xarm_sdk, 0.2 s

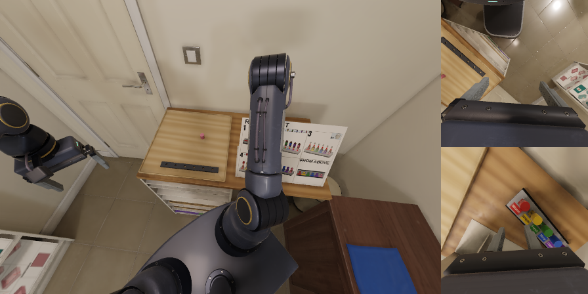R 396 -582 132, 0 -1 -100, -4 -100 1, 42. L 413 166 324, 0 0 -100, 0 100 0, 110. Base. Head -35 55. Camera 31 -43 740, 47 -33 -82, -58 -82 0
right.set_servo_cartesian([395.9, -581.9, 131.5, 179.6, -0.1, -2.1])
right.set_gripper_position(322)
left.set_servo_cartesian([413.2, 166.0, 324.1, 179.9, -0.1, 180.0])
left.set_gripper_position(850)
base.move(0.0, 0.0, 0.0)
head.move(-35.2, 55.1)

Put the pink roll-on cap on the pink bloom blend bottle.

right.set_servo_cartesian([426.8, -530.8, 131.5, 179.7, 0.0, 15.5])
left.set_servo_cartesian([413.3, 166.2, 324.0, 180.0, -0.1, 180.0])
